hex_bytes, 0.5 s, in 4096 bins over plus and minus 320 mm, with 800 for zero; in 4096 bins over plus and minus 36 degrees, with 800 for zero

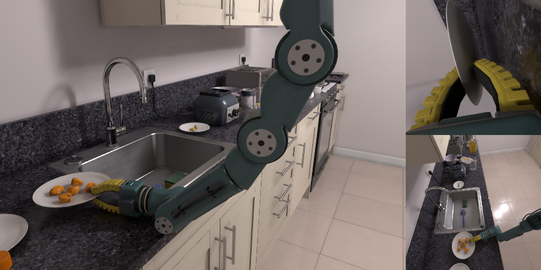R -287 414 718, -96 2 26, 2 100 -1, 2. Base. Camera 459, 0 33 94, 100 1 0

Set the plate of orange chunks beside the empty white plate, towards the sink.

7FD7FE8137F57F47FFFFF800800800
